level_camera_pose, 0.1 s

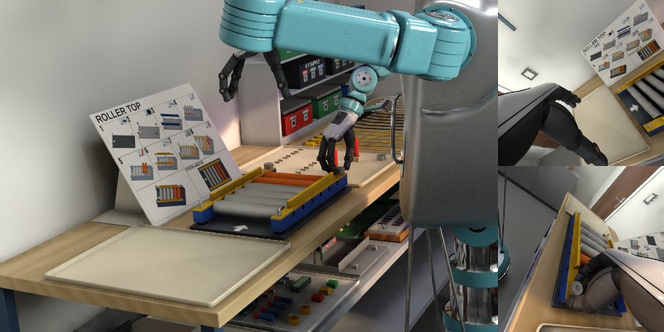R 183 554 1986, 0 100 1, -80 1 -59, 29, tips 15 25 124, 21 68 125, 4 69 125. L -6 287 1602, 0 100 0, 94 0 -33, 96, tips 15 12 123, 21 -106 124, 4 -106 125. Base. Camera 623, -2 26 97, 100 8 0
R546639747500600501420501441029t500500500i500500500m500500500 L499572650500600500594500467096t500500500i500500500m500500500 B500500500

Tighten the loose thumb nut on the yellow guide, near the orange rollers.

R546639746501600500443501418029i500499500m500499500
